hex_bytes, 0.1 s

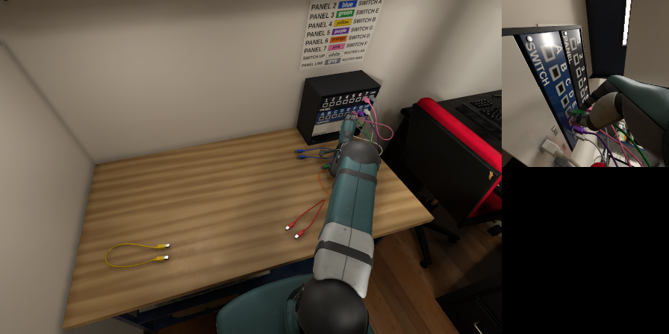R 416 605 807, 43 6 90, -5 -100 9, 1, tips 16 35 125, 16 57 125, 7 45 65. Base. Head -15 49. Camera 1562, 0 75 66, 100 0 0

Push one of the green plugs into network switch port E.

7F680A80D800800800FF1800800800800800800800800800800800800800800
